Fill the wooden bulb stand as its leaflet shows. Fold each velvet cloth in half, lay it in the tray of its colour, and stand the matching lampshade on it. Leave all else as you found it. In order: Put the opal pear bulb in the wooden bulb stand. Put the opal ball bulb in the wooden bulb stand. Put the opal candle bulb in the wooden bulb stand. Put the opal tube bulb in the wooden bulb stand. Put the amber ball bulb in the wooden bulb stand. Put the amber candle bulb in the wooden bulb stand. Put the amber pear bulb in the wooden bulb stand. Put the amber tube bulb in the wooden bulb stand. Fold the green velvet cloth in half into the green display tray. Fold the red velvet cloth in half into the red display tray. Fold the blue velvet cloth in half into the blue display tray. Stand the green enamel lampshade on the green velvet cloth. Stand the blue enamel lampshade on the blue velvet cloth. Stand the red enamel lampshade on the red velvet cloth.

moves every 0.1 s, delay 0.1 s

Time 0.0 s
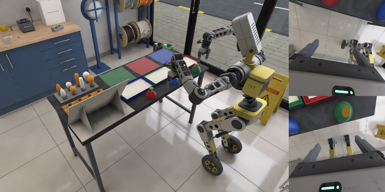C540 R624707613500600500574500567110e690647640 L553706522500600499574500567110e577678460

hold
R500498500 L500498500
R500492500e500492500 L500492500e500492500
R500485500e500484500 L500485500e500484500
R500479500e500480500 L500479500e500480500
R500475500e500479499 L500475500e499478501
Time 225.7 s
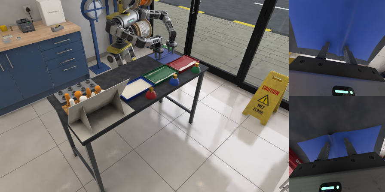C540 R532745692500600500433500574041e490675635 L569745725500600500433500574041e548665789

L500504501
R500503499
R500504499499500501494 L500505501500500500494
hold
R500504499500500500500 L500504501
hold
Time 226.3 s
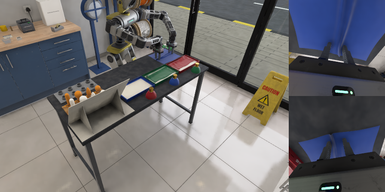C540 R532745692500600500433500574036e491675635 L569745725500600500433500574036e548665789

R500504499500500500494 L500505501500500501494
hold
L500504501
hold
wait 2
R500504499500500500494 L500505501500500500494
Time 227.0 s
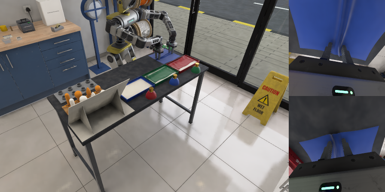C540 R532745692500600500433500574031e490675635 L569745725499600500433500574031e548665789

hold
hold
R500505499
R500505499500500501494 L500504501500500500494
hold
R500504500
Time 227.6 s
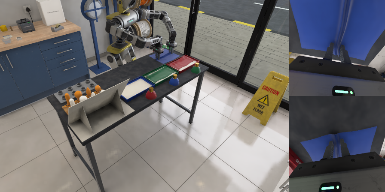C540 R532745692500600500433500574022e490675635 L569745725500600500433500574021e548665789

hold
R500504500500500500494 L500505501500500501493
hold
hold
R500505500 L501504501
R500505500500500500492 L501504501500500500492
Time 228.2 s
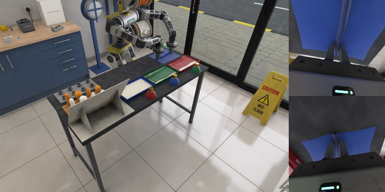C540 R532745692500600500433500574017e490675635 L569745725500600500433500574016e548665789

R499505500500500500492 L500504501500500500492
R499504499 L500505501
R500504499500500501495
L500504501
hold
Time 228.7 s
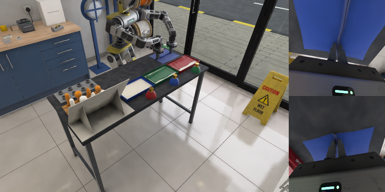C540 R532745692500600500433500574005e490675635 L569745725500600500433500574007e547665789

hold
hold
hold
L500505501
hold
L500504501
hold
hold
L500505501
hold
L500504501
hold
hold
hold
L500505501
hold
L500504501
hold
hold
hold
L500505501
hold
L500504501
hold
hold
hold
L500505501
hold
L500504501
hold
hold
L500505501
hold
L500504501
hold
hold
hold
L500505501
hold
hold
L500504501
hold
hold
hold
L500505501
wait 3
R499497499500501500500 L500498501
R499490499 L500490501
R500480499 L501479500501500500495
